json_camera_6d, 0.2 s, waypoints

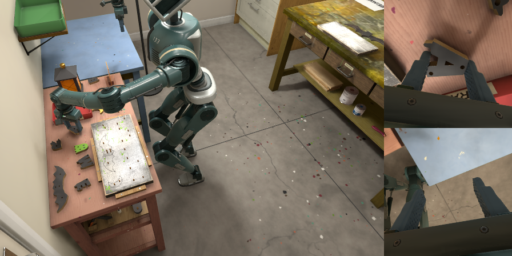R -411 -600 1605, -1 67 74, -19 -73 65, 70. L -578 -1 1337, -2 66 75, -97 -20 16, 50. Base. Camera 1027, 1 -67 -74
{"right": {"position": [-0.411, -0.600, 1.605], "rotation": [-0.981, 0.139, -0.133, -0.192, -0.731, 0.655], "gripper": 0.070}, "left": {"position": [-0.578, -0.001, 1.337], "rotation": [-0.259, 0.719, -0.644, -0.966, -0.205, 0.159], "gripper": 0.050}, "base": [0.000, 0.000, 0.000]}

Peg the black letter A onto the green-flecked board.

{"right": {"position": [-0.411, -0.600, 1.605], "rotation": [-0.981, 0.139, -0.133, -0.192, -0.731, 0.655], "gripper": 0.070}, "left": {"position": [-0.557, -0.012, 1.316], "rotation": [-0.217, 0.728, -0.651, -0.976, -0.173, 0.131], "gripper": 0.040}, "base": [0.000, 0.000, 0.000]}
